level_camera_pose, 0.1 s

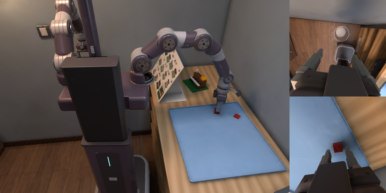R 420 836 943, 0 100 0, 29 0 96, 46. L -443 689 1331, 0 100 0, 100 0 -1, 94. Base. Camera 886, -2 62 79, 100 4 0
R605709486500600500529500596046 L389672583500600500600500499094 B500500500

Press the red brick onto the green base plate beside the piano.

R606713486
